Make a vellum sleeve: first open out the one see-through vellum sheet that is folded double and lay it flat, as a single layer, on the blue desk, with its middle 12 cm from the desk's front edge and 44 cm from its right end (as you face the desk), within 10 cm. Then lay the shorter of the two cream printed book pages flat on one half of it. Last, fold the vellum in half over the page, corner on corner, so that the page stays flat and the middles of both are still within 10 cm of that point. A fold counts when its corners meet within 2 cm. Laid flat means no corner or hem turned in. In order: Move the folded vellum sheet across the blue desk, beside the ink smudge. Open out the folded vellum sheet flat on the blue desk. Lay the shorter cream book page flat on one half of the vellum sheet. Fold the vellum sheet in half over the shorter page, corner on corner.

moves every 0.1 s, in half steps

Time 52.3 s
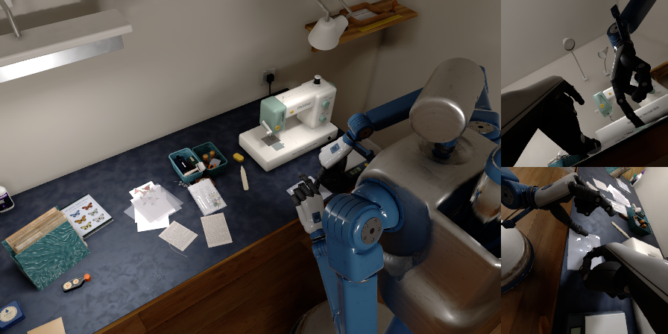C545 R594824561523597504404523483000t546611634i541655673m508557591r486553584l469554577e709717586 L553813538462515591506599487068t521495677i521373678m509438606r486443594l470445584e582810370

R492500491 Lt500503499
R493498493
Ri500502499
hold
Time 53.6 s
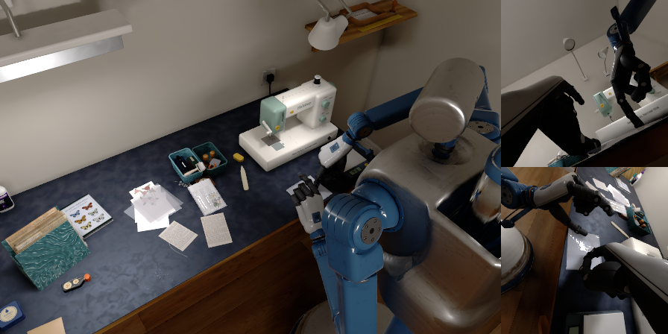C545 R595823563523597504404523483000t546611634i541656673m508557591r486553584l469554577e709716586 L553813538462514591506599487067t521494676i521373678m509438606r486443594l470445584e582810370

R514504514
hold
R500500500
Ri500499500
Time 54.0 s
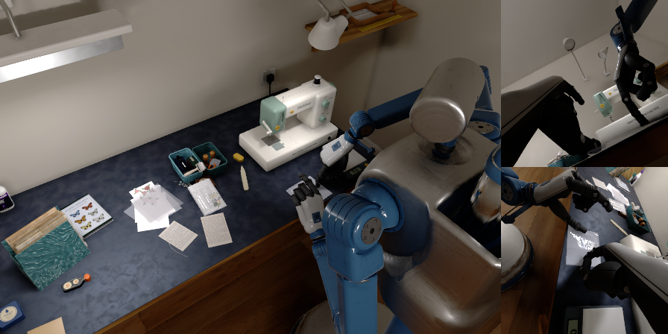C545 R596824565523597504404523483000t546611634i541657672m508557591r486553584l469554577e711716585 L553813538462514591506599487068t521495677i521373678m509438606r486443594l470445584e582810370

Lt500503499
hold
hold
Ri499499500
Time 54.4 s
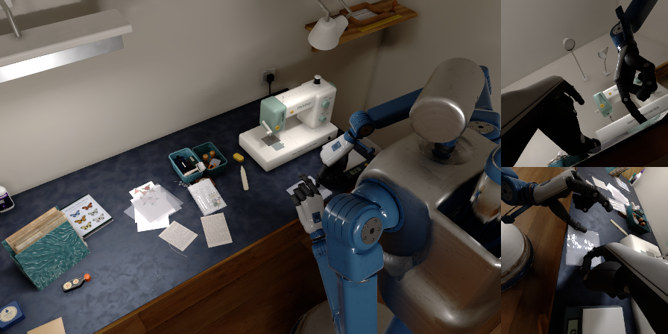C545 R596824565523597504404523483000t546611634i541656672m508557591r486553584l469554577e711716585 L553813538462514591506599487067t521494676i521373678m509438606r486443594l470445584e582810370

Ri499498500
hold
R500500497
Ri500499501
R497500494 Lt500505500
R496500490
R493500487
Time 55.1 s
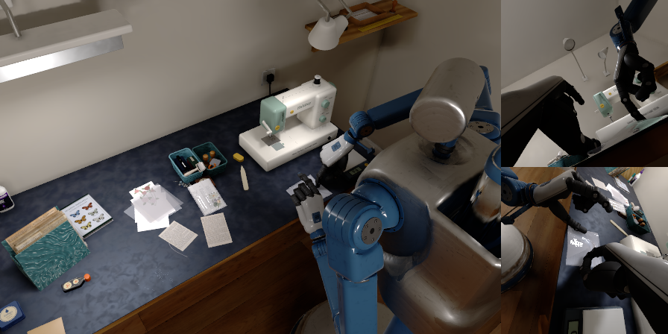C545 R596824564522597504404523483000t546611634i540654673m508557591r486553584l469554577e711716586 L553813538462514591506599487068t521495677i521373678m509438606r486443594l470445584e582810370

R493500487i501501500
R492500486
R492500486
R493500484i501501499
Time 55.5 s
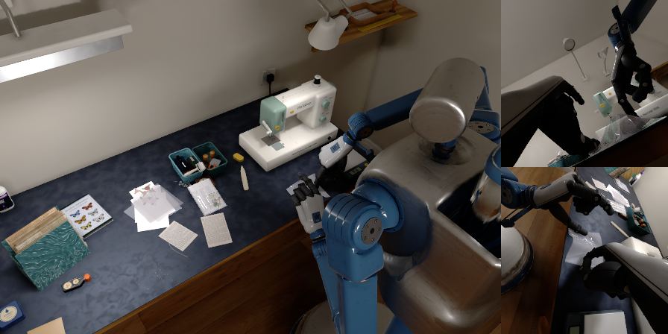C545 R594824562522597504404523483000t546611634i540655673m508557591r486553584l469554577e710717586 L553813538462514591506599487068t521495677i521373678m509438606r486443594l470445584e582810370

R493498487i501502499 Lt500503499
R493498487
R493498490
R494498491
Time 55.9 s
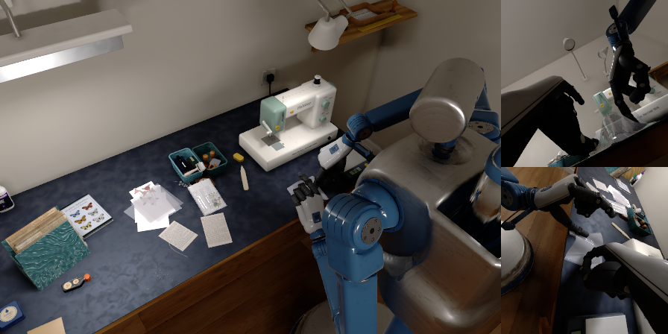C545 R593824560523597504404523483000t546611634i541656672m508557591r486553584l469554577e708718587 L553813538462514591506599487067t521494676i521373678m509438606r486443594l470445584e582810370

hold
hold
Ri501500500
Lt500505500
hold
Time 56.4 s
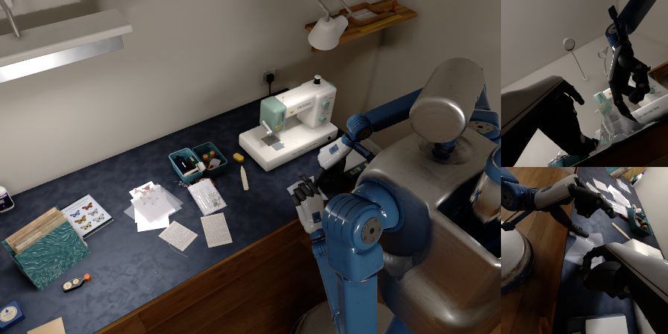C545 R593824560523597504404523483000t546611634i541656672m508557591r486553584l469554577e708718587 L553813538462514591506599487067t521494676i521373678m509438606r486443594l470445584e582810370

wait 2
R500500497
R501500499
R506498500
R507498502i499500500
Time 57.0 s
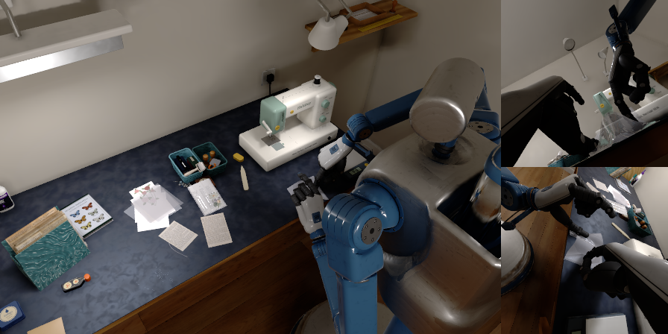C545 R594824560523597504404523483000t546611634i542657672m508557591r486553584l469554577e708718586 L553813538462514591506599487068t521495677i521373678m509438606r486443594l470445584e582810370

R508500503 Lt500503499
R507500504
R507500504i500499500
R506498503
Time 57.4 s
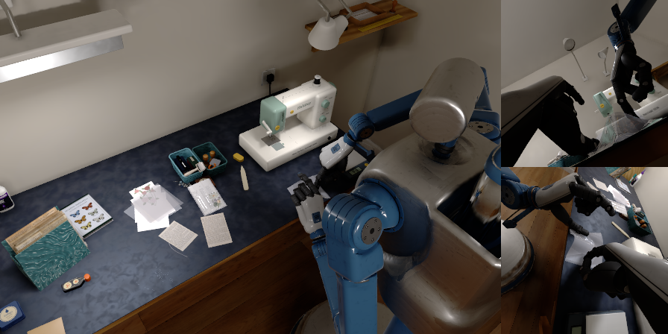C545 R595824561523597504404523483000t546611634i541656672m508557591r486553584l469554577e710717586 L553813538462514591506599487067t521494676i521373678m509438606r486443594l470445584e582810370

R501498499
R494498494i500499501
R490500493
R489500491 Lt500505500
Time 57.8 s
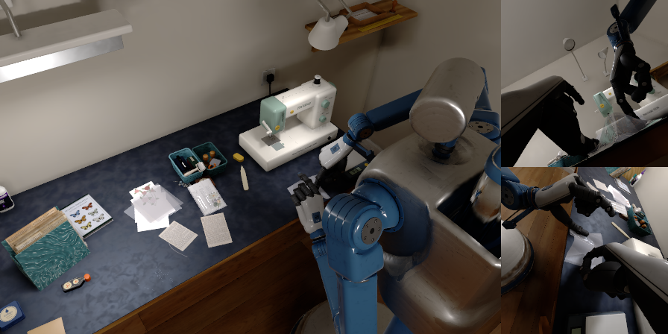C545 R594824561523597504404523483000t546611634i540655673m508557591r486553584l469554577e709718586 L553813538462514591506599487067t521494676i521373678m509438606r486443594l470445584e582810370

R492500491
Ri501501499
R500498497
R504498501i501502499
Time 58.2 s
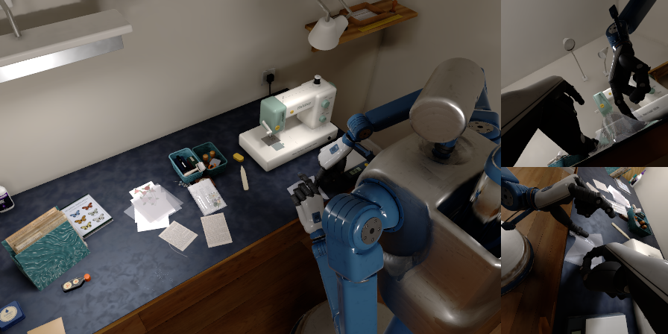C545 R593824560523597504404523483000t546611634i541655672m508557591r486553584l469554577e708718586 L553813538462514591506599487068t521495677i521373678m509438606r486443594l470445584e582810370

R508498503
R508500503
R508500503
hold
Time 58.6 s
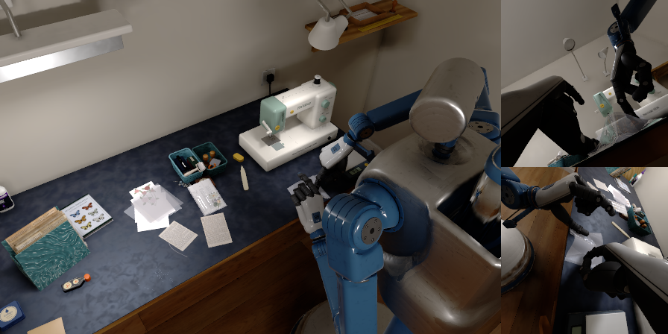C545 R595824561523597504404523483000t546611634i541657672m508557591r486553584l469554577e710718586 L553813538462514591506599487068t521495677i521373678m509438606r486443594l470445584e582810370

R500498500 Lt500503499
R494498494
R490498493
R490500490
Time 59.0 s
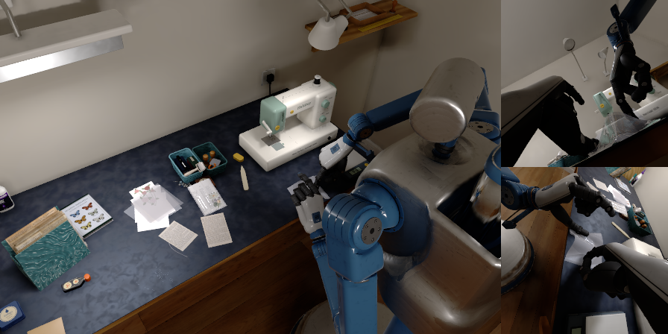C545 R594824561523597504404523483000t546611634i541656672m508557591r486553584l469554577e709718586 L553813538462514591506599487067t521494676i521373678m509438606r486443594l470445584e582810370

R492500491
R493498493
hold
Ri500500501 Lt500505500
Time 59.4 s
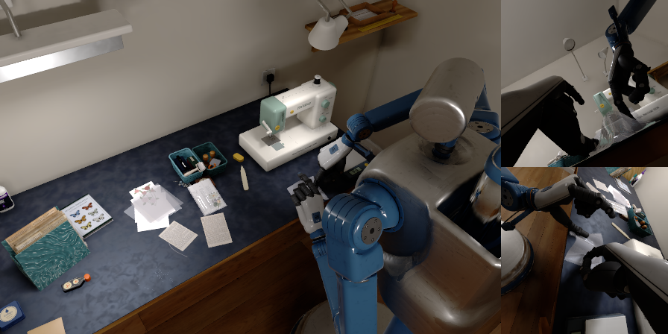C545 R593824560523597504404523483000t546611634i541656672m508557591r486553584l469554577e708718586 L553813538462514591506599487067t521494676i521373678m509438606r486443594l470445584e582810370

hold
R500500497
Ri499500500
R500500497
Ri500500499
Ri500500499
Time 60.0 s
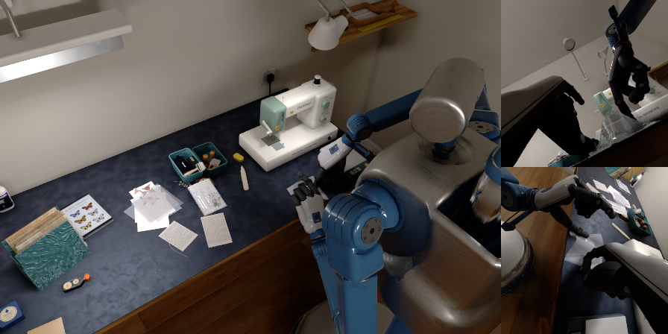C545 R593824560523597504404523483000t546611634i540656673m508557591r486553584l469554577e708718586 L553813538462514591506599487068t521495677i521373678m509438606r486443594l470445584e582810370

hold
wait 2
Lt501503499
R501498499
R504498501
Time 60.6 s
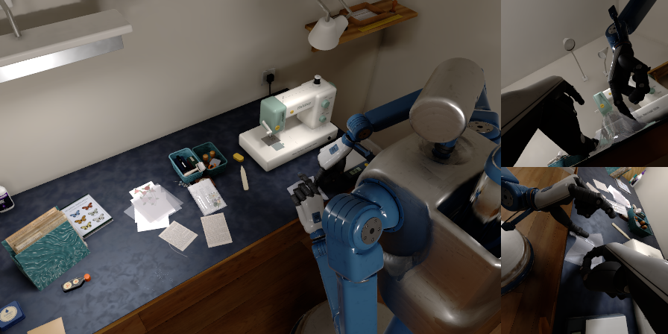C545 R593824560523597504404523483000t546611634i541656672m508557591r486553584l469554577e708718586 L553813538462514591506599487067t521494677i521373678m509438606r486443594l470445584e582810370

R507498504
R508498503
R508498503i501500500 Lt500505500
R508498503
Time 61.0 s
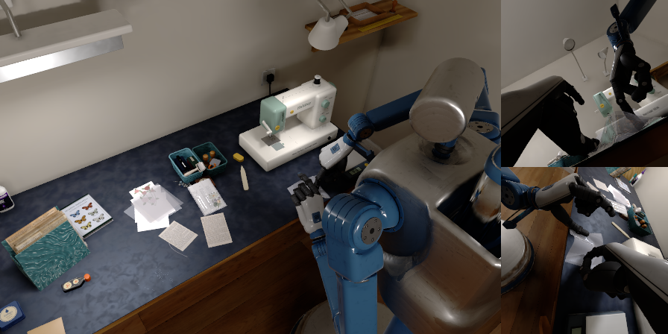C545 R595824561523597504404523483000t546611634i541656672m508557591r486553584l469554577e710718586 L553813538462514591506599487067t522494676i521373678m509438606r486443594l470445584e582810370

hold
R497500497
R492500494
R490500493
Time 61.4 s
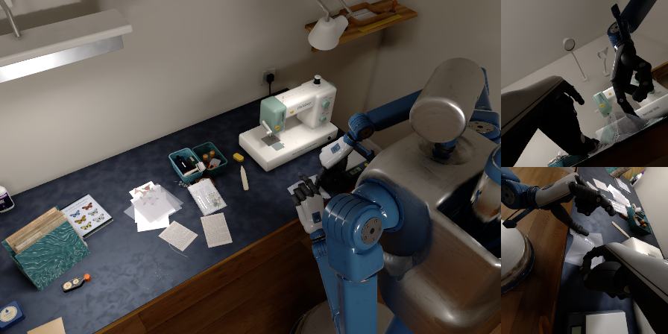C545 R595824561523597504404523483000t546611634i541656672m508557591r486553584l469554577e710718586 L553813538462514591505599487068t521495677i521373678m509438606r486443594l470445584e582810370

R492498491
R492498491i500501500
hold
R501500499
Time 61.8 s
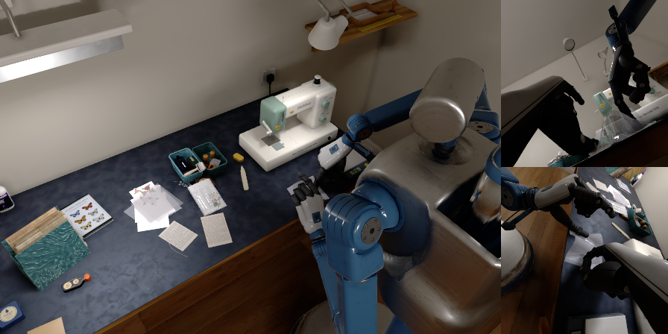C545 R593824560523597504404523483000t546611634i541656672m508557591r486553584l469554577e708719586 L553813538462514591506599487068t521494677i521373678m509438606r486443594l470445584e582810370

R507500502
R508498503
R508498503i499499500
R507498504
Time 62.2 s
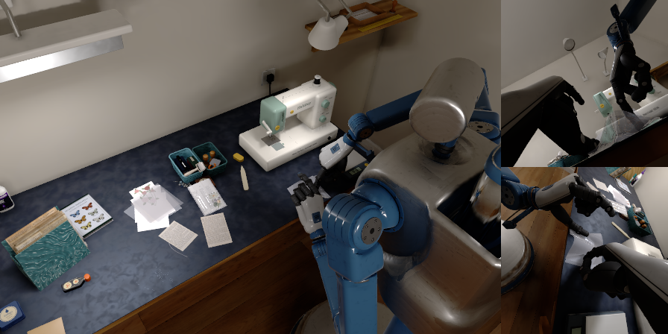C545 R595824561523597504404523483000t546611634i541656672m508557591r486553584l469554577e710718586 L553813538462514591506599487068t521494677i521373678m509438606r486443594l470445584e582810370

R504500501
R497500497
R493498493 Lt500503499
R492498491
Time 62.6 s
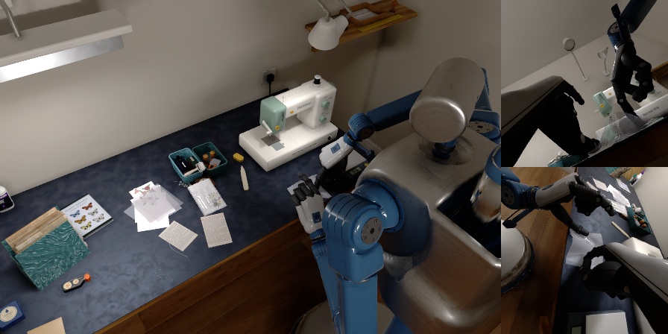C545 R595824561523597504404523483000t546611634i540656672m508557591r486553584l469554577e710718586 L553813538462514591505599487067t521494677i521373678m509438606r486443594l470445584e582810370

R492498491
R492500491i501501500
R493500493 Lt500505499
hold
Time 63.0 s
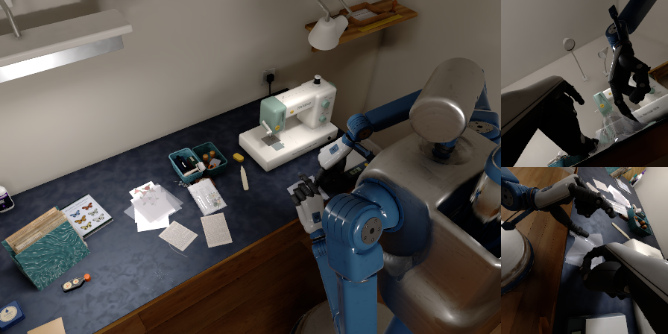C545 R593824560523597504404523483000t546611634i541656672m508557591r486553584l469554577e708719586 L553813538462514591506599487066t522493676i521373678m509438606r486443594l470445584e582810370

hold
Ri501500500 Lt500506500
hold
Lt500506500
R500498497
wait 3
R503498500
R506498503
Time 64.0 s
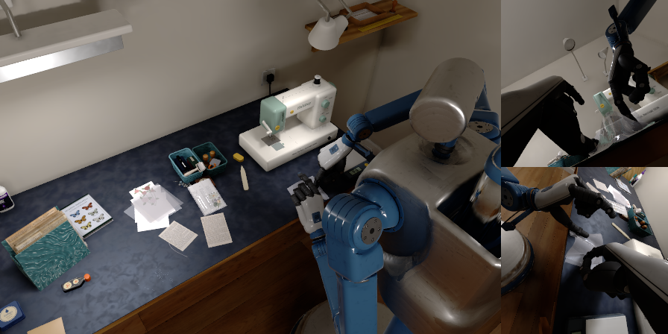C545 R593824560523597504404523483000t546611634i541656672m508557591r486553584l469554577e708719586 L553813538462514591506599487068t521495677i521373678m509438606r486443594l470445584e582810370

R507498504
R507500504
R508500503i499500500
R508498503
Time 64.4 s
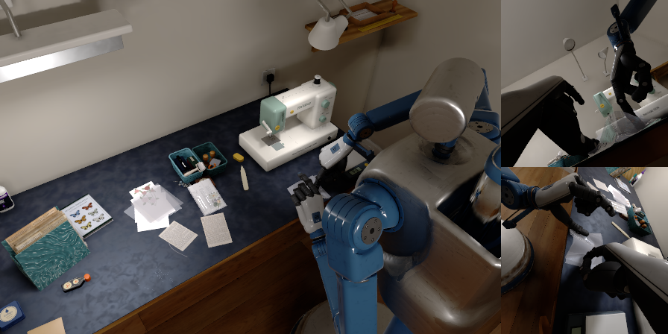C545 R595824561523597504404523483000t546611634i541656672m508557591r486553584l469554577e710718586 L553813538462514591506599487068t521495677i521373678m509438606r486443594l470445584e582810370

R503498500
R494500494
R489500491
R490498493
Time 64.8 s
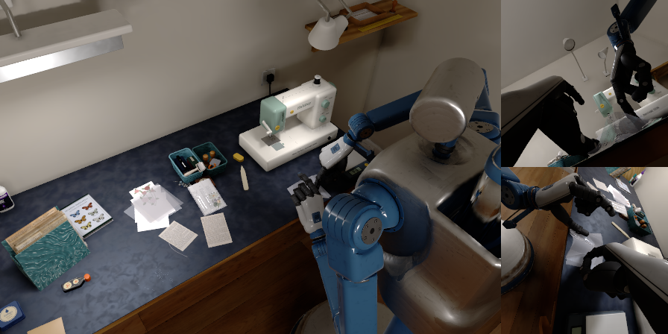C545 R594824561523597504404523483000t546611634i540656672m508557591r486553584l469554577e710719586 L553813538462514591505599487068t521495677i521373678m509438606r486443594l470445584e582810370

R493498493
R493498493
R497498494i501501500 Lt500504499
R503498500
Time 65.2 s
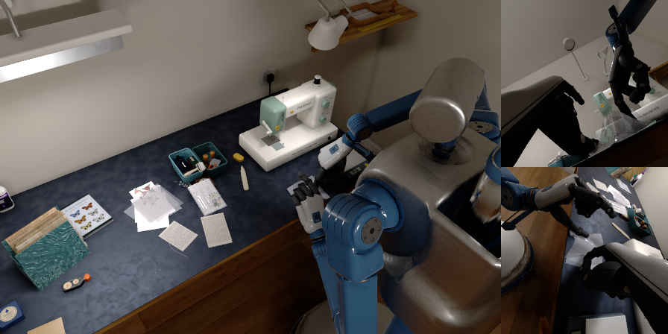C545 R593824560523597504404523483000t546611634i540656672m508557591r486553584l469554577e709719586 L553813538462514591506599487068t521494677i521373678m509438606r486443594l470445584e582810370

R507498504 Lt500504500
R507500504
R507498504
R508498503i500499500
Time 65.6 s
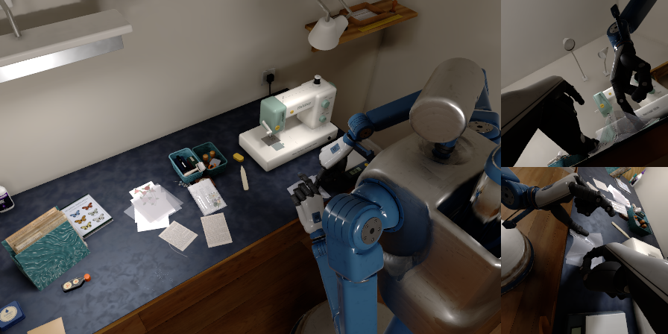C545 R595824561523597504404523483000t546611634i541657672m508557591r486553584l469554577e710719586 L553813538462514591506599487068t521495677i521373678m509438606r486443594l470445584e582810370

R503498500
R494500494
R489498491 Lt500503499
R492498491
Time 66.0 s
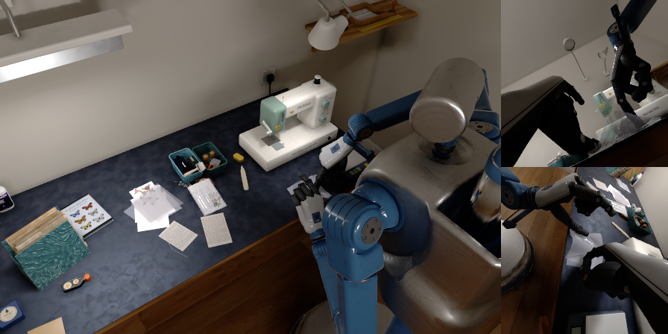C545 R594824561523597504404523483000t546611634i541655673m508557591r486553584l469554577e710719586 L553813538462514591506599487068t521495677i521373678m509438606r486443594l470445584e582810370

R492498491
R493500493
R494500494i500501499
hold
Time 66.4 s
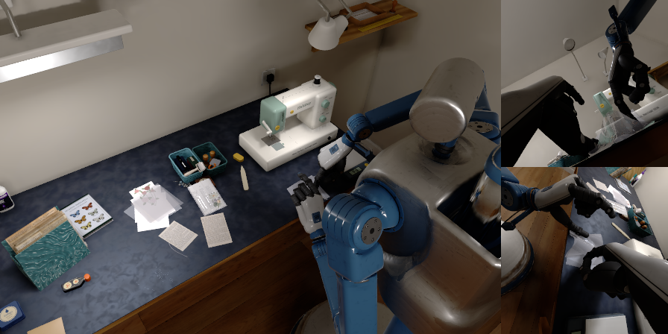C545 R593824560523597504404523483000t546611634i541655673m508557591r486553584l469554577e709719586 L553813538462514591506599487067t521494676i521373678m509438606r486443594l470445584e582810370

hold
Ri501502500
hold
hold
Lt500505500
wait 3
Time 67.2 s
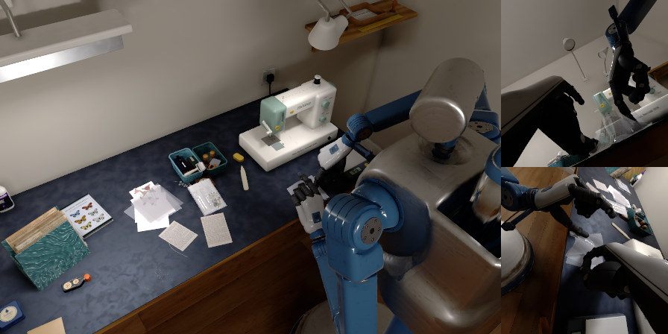C545 R593824560523597504404523483000t546611634i541656672m508557591r486553584l469554577e709719586 L553813538462514591506599487068t521494677i521373678m509438606r486443594l470445584e582810370

R500500497i500499500 Lt500504499
hold
R500502497
Lt500504499
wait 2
L496484496
L494470491
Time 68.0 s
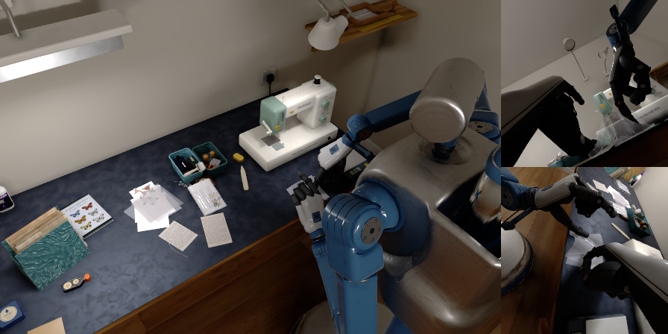C545 R593824560522597504404522483000t546611634i541656672m508557591r486553584l469554577e709720586 L553811538462514591505599487070t521497676i521373678m509438606r486443594l470445584e582810369

Ri499500500 L500466477
L512476461t500498501
L525486440t500497501
L532492427t500497501
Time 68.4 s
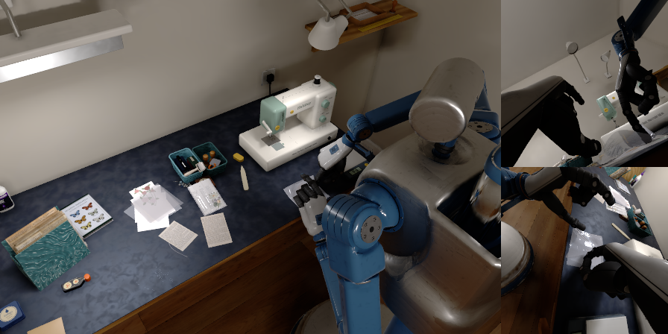C545 R593824560522597504404522483000t546611634i540656672m508557591r486553584l469554577e709720586 L556807529462515591505599487069t521496677i521373678m509438606r486443594l470445584e584807362

R499502499 L535500421
L533504425
Ri500499501 L529520447
L522530471
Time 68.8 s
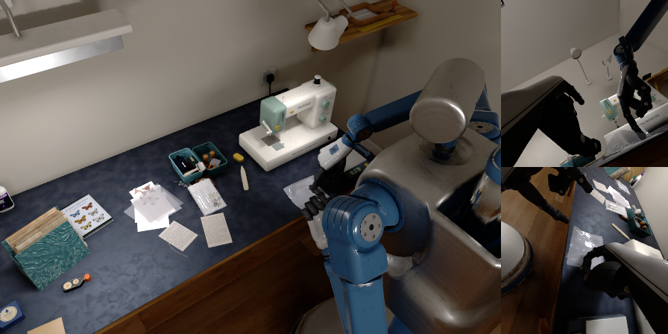C545 R593824560522597504404522483000t546611634i540656672m508557591r486553584l469554577e709720586 L563809516462514591505599487068t521495677i521373678m509438606r486443594l470445584e586800350

L510526490
Ri501500500 L503512497
R501502499
hold
hold
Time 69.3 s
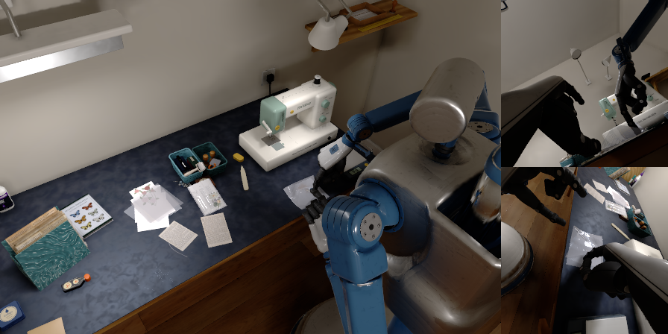C545 R593824560522598504404522483000t546611634i541656673m508557591r486553584l469554577e709720586 L563812516462514591505599487068t521495677i521373678m509438606r486443594l470445584e586800350

hold
L513498516
L526496533
L531496543
Ri500500499 L524496541
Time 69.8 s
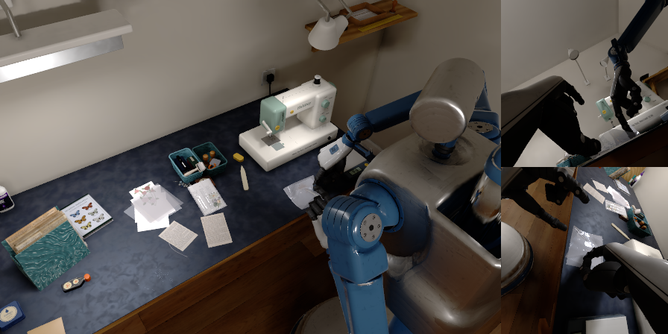C545 R593824560522598504404522483000t546611634i541656673m508557591r486553584l469554577e709720586 L567812521461514591505599487068t521495677i521373678m509438606r486443594l470445584e590802355

L507496535
Ri499499500 L493498532
L483500528
L480498528
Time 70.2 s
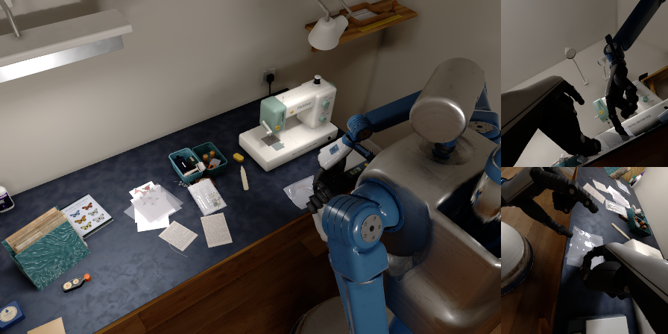C545 R593824560522597504404522483000t546611634i541656672m508557591r486553584l469554577e709720586 L567812529461514591505599487068t521495677i521373678m509438606r486443594l470445584e590805362

L477500531
L474502534
L473502538
Ri500499501 L473502535
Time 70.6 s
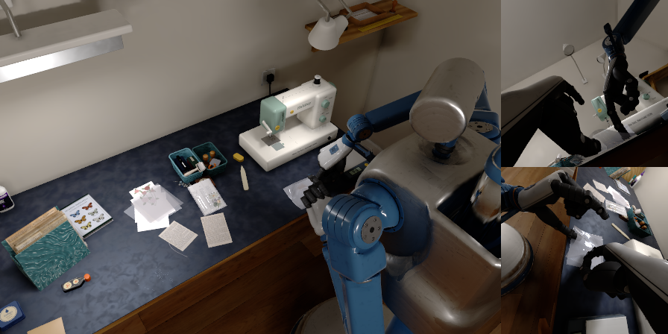C545 R593824560522598504404522483000t546611634i541656672m508557591r486553584l469554577e709720586 L562812536462514591505599487068t521495677i521373678m509438606r486443594l470445584e588808368

L483498522
hold
L500498497
hold
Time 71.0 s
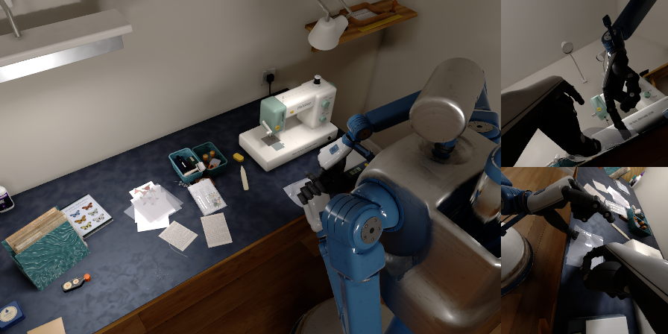C545 R593824560522598504404522483000t546611634i541656672m508557591r486553584l469554577e709720586 L560812539462514591505599487068t521495677i521373678m509438606r486443594l470445584e587809371

hold
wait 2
Ri500499500 L500500497
L500502497
L500504497
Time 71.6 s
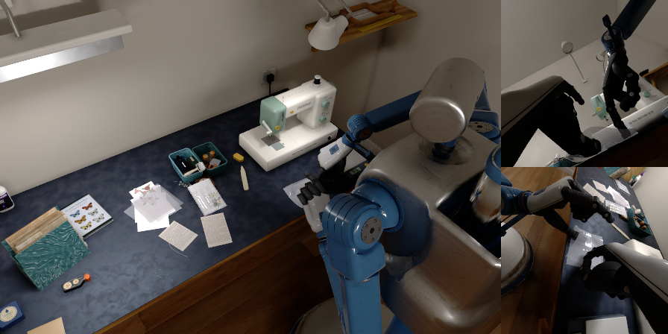C545 R593824560522598504404522483000t546611634i541656672m508557591r486553584l469554577e709720586 L560813539462514591505599487068t521495677i521373678m509438606r486443594l470445584e587809371

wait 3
L499500499
L499502499
Lt500501499
L500504497
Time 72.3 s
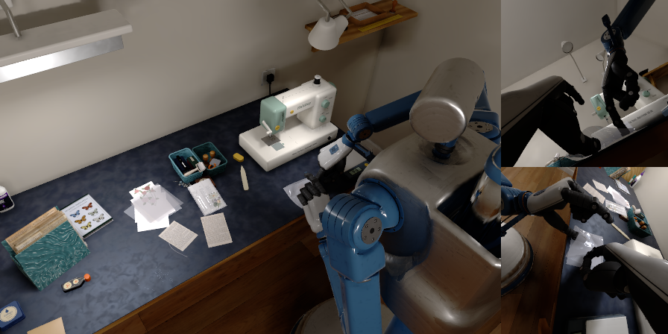C545 R593824560522598504404522483000t546611634i541656672m508557591r486553584l469554577e709720586 L560813539462514591505599487065t521492677i521373678m509438606r486443594l470445584e587809371

hold
Lt500504499
L500500500t500506499
Lt500507500
Ri500498501 Lt500508500
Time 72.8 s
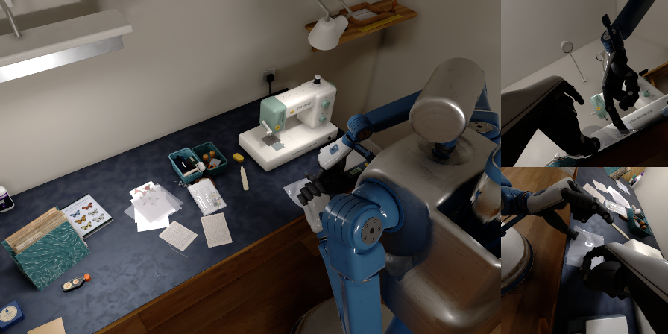C545 R593824560522598504404522483000t546611634i541656672m508557591r486553584l469554577e709720586 L560813539462514591506599487064t521491676i521373678m509438606r486443594l470445584e587809371

Lt501508500
hold
R500498497500500500500 Lt501507499
R501488499501500499500
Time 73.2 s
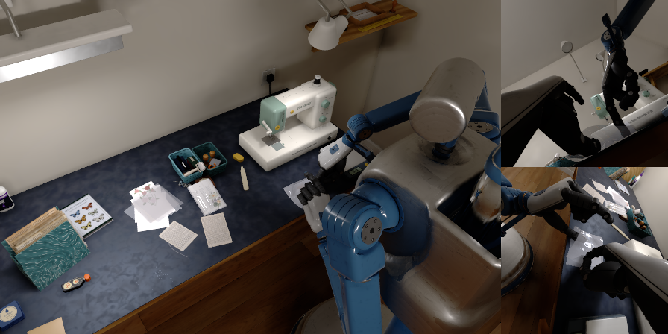C545 R593824560521598503404522483000t546611634i541655673m508557591r486553584l469554577e709720586 L560813539462514591506599487066t521493677i521373678m509438606r486443594l470445584e587809371

R507470499 L500502497t501507499
R521468502500500506500i500501500
R545484503497500517500 L500502497
R565504504495500527500i500501499 Lt500508499
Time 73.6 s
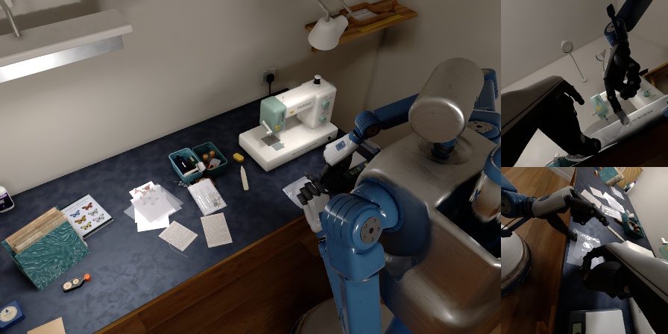C545 R598820561515599503403515483000t546611634i541656673m508557591r486553584l469554577e717717582 L560813539462514591506599487066t522493677i521373678m509438606r486443594l470445584e587809371

R573512504494500531500 L501500499
R566522502494500528500
R550536499495500521500 L500502497
R519538490498500513500
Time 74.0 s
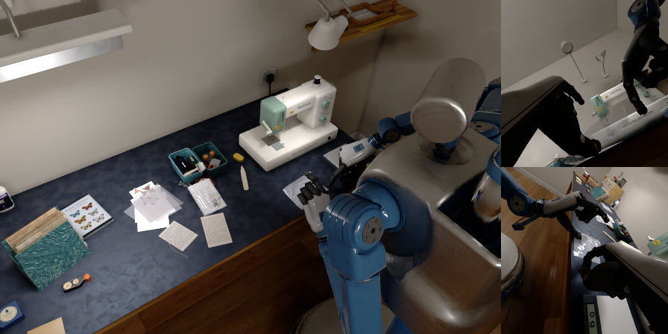C545 R609825561497600500402497482000t546611634i541656672m508557591r486553584l469554577e737715571 L560813539462514591505599487068t521495676i521373678m509438606r486443594l470445584e587809371

R489530480
R465516473
R457506470500500500500
R462502473e466518519
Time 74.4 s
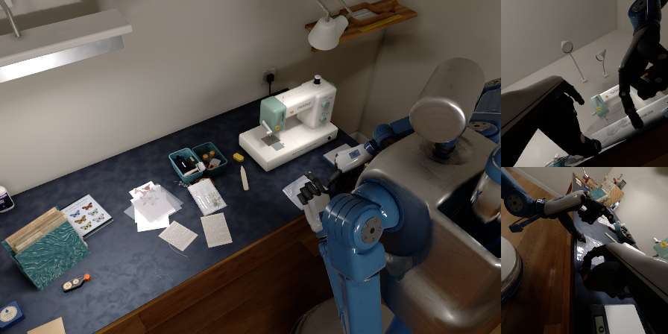C545 R603829556496600499402496483000t546611634i541656672m508557591r486553584l469554577e733720573 L560813539462514591506599487068t521495676i521373678m509438606r486443594l470445584e587809371

R473506481e476512515 L500502497
R486508489
R494504494 Lt501505500
hold
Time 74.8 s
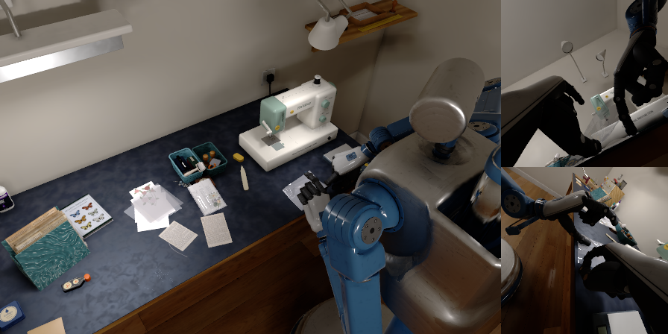C545 R600830555495600500402495482000t546610634i541656672m508557591r486553584l469554577e729721575 L560813539462514591505599487069t521496677i521373678m509438606r486443594l470445584e587809371

L500500497
L500500497
L500502497t500503499
R500500497i500500501 Lt500502499
R500504497
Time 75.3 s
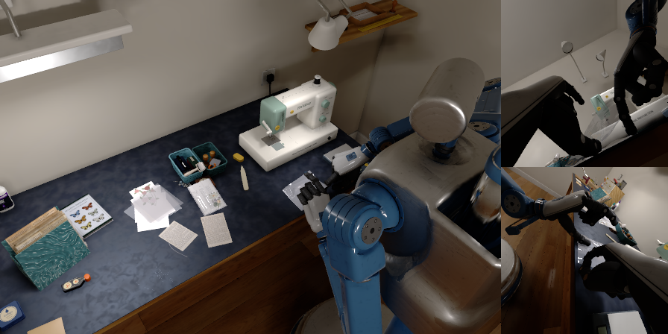C545 R600830554495600500402495482000t546610634i541657672m508557591r486553584l469554577e729722575 L560813539462514591505599487068t522495677i521373678m509438606r486443594l470445584e587809371

R500506497
R500508497
Lt500503500
R501504499
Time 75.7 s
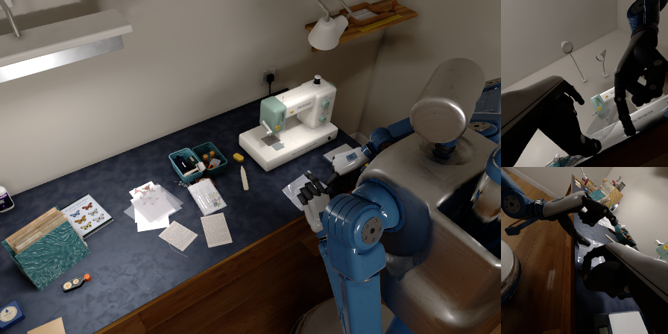C545 R600831554494600499402494483000t546610634i541657672m508557591r486553584l469554577e730722575 L560813539462514591505599487068t522495677i521373678m509438606r486443594l470445584e587809371

hold
Ri500498501 L500502497
Ri500497501
hold
Ri500496501 Lt499504499
hold
R501504499 L500502500
R501506499i500496501 L491498511
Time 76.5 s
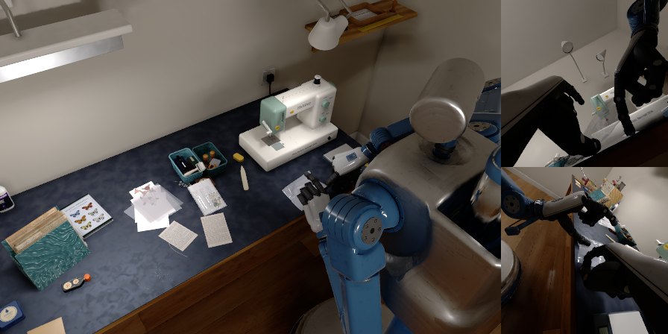C545 R600831554494600499402494483000t546610634i541658672m508557591r486553584l469554577e730722575 L560813539462514591506599487067t521493676i521373678m509438606r486443594l470445584e587809371

Ri500495501 L483492525
L483486534
L495480535
R501504499i500494502 L514472528t501499500
